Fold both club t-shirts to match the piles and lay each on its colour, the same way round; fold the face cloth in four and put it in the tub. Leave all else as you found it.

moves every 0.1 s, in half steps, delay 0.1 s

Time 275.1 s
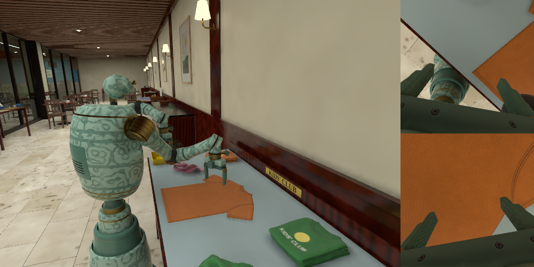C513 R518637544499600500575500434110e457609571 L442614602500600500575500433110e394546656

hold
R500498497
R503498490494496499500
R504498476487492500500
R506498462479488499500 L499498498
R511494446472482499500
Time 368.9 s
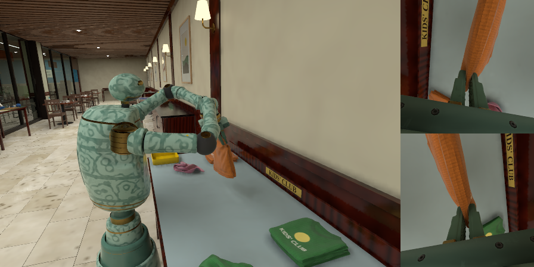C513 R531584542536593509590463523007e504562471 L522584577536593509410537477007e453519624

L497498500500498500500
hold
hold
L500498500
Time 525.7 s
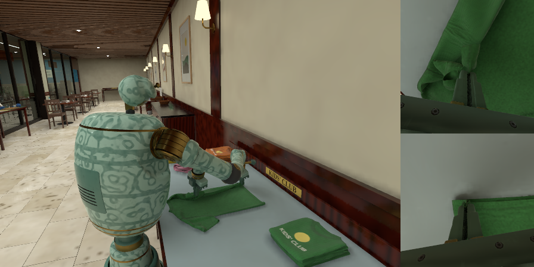C513 R561658579518590539540529413004e531602488 L492653536489595529563529428003e440591564

R499510498504498502500 L501526494503492498500
R499508498 L500524497503492498500
R500504500503500500500
hold
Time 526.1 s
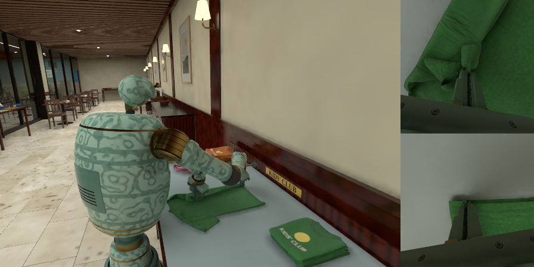C513 R561660578516590541541532414004e531604487 L492659534489594532568530434003e441594560

L499500498
R499498498
hold
hold
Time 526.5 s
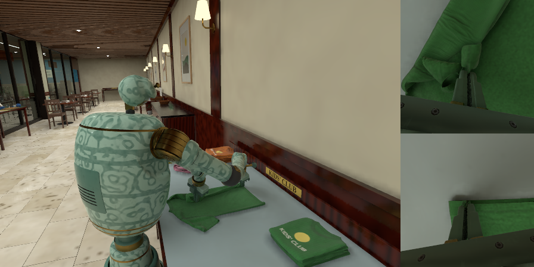C513 R561661578516589542541533415004e531604486 L492660534489594532569530434003e441595560

hold
R501502494500500500511 L501502494500500500512
R503504490 L504504489
R507504482 L507504482497500500500
R507500477 L510502477493500498500
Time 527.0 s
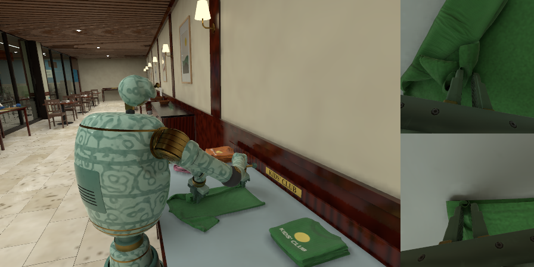C513 R561661577516589542541533415015e531604485 L493660533489594532569530434015e441595559

R508500471 L512500473492500496500
R510498470 L514498472492500496500
R508500471 L510500474492502496500
R509498475497500500503 L508498481490502497500
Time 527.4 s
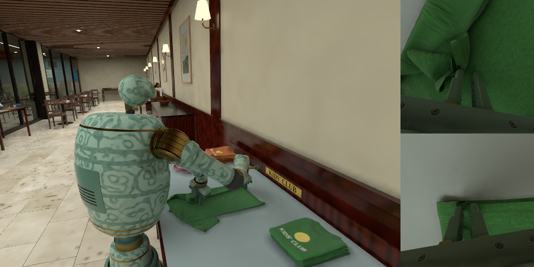C513 R563661571516589542541533415015e533605480 L495660527491596526570525433015e442596556

R505494481492502499500 L504494489490504497500
R505488484487504500500 L502488496490506497500
R505482486486504501500 L500482497490506497500
R503474488487504503503 L500476497490506497503
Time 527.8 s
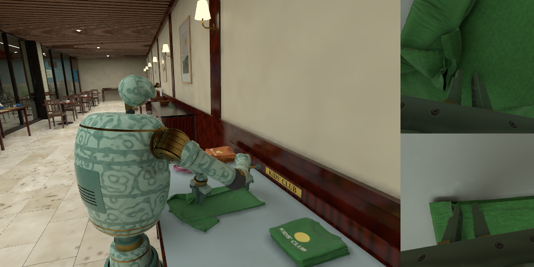C513 R565660567517592536539527412018e535604478 L496659525494598520567519429015e441596557

R501468489488504501500 L500470497492506499500
R503464490487504500500 L499466498492506499500e493494518
R502462493487504500500 L499462498492506499500
R499460496488504501503 L499462498492506499500
